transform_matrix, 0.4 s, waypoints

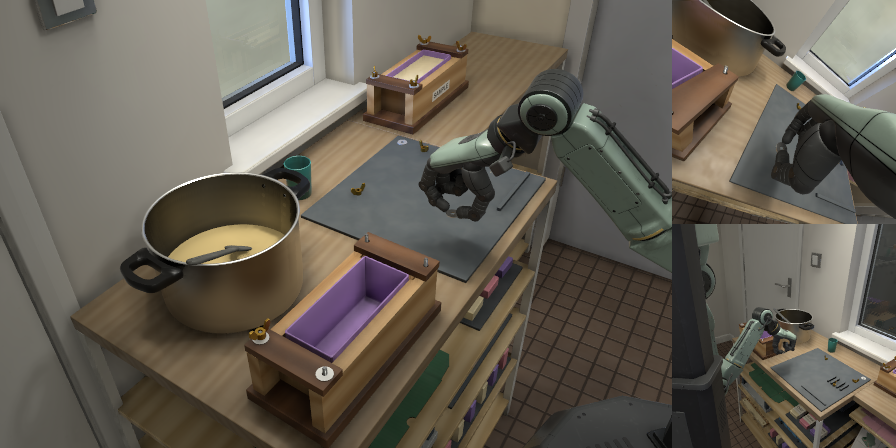R 397 -267 98, -1 -1 -100, 57 -82 0, 5, tips 22 38 129, 24 71 131, 8 53 78, -14 50 69. Base. Camera 757 498 703, -17 -78 -60, -97 24 -4
matrix: 0.824 0.566 -0.009 0.397 0.566 -0.824 -0.011 -0.267 -0.014 0.004 -1.000 0.098; gripper: 0.005; thumb: 0.022 0.038 0.129; index: 0.024 0.071 0.131; middle: 0.008 0.053 0.078; ring: -0.014 0.050 0.069
base: 0.000 0.000 0.000

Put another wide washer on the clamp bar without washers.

matrix: 0.566 0.824 -0.001 0.455 0.824 -0.566 0.002 -0.194 0.001 -0.002 -1.000 0.130; gripper: 0.000; thumb: 0.023 0.043 0.127; index: 0.025 0.066 0.129
